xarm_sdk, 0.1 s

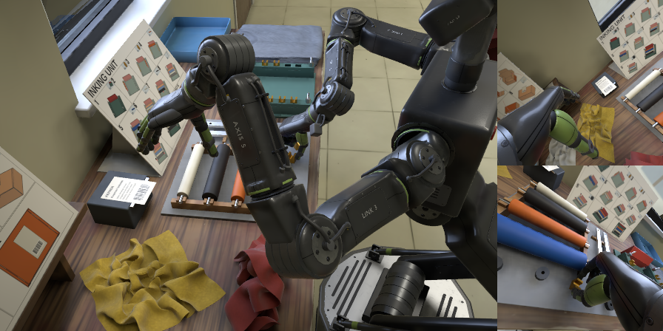R 367 73 36, 0 0 -100, 99 13 0, 7, tips 15 32 125, 15 64 126, 6 43 74, -10 40 66, -22 39 59. L 400 448 329, 1 0 -100, -97 -25 -1, 96, tips 15 12 123, 21 -106 124, 4 -106 125, -13 -107 122, -28 -104 102. Base. Camera -40 888 829, 41 -61 -67, -85 -52 -5
right.set_servo_cartesian([367.3, 73.2, 36.4, -179.9, -0.1, 97.6])
right.set_gripper_position(64)
right.move_thumb(14.9, 31.5, 124.7)
right.move_index(15.0, 64.0, 125.6)
right.move_middle(6.2, 43.5, 74.1)
right.move_ring(-10.1, 40.4, 65.8)
right.move_little(-21.6, 38.7, 59.4)
left.set_servo_cartesian([400.3, 447.8, 329.0, -179.6, 0.1, -75.4])
left.set_gripper_position(850)
left.move_thumb(15.0, 12.0, 123.1)
left.move_index(21.1, -105.6, 124.2)
left.move_middle(4.0, -106.2, 125.3)
left.move_ring(-12.5, -106.9, 121.5)
left.move_little(-28.1, -104.4, 102.2)
base.move(0.0, 0.0, 0.0)

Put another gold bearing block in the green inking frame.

right.set_servo_cartesian([367.7, 71.7, 54.6, -179.3, -0.5, 98.3])
right.set_gripper_position(0)
right.move_thumb(16.4, 44.0, 120.2)
right.move_index(17.6, 50.9, 121.1)
right.move_middle(6.2, 43.5, 71.6)
right.move_ring(-10.1, 40.4, 63.3)
right.move_little(-20.6, 39.7, 57.3)
left.set_servo_cartesian([400.4, 447.7, 329.0, -179.5, 0.1, -75.4])
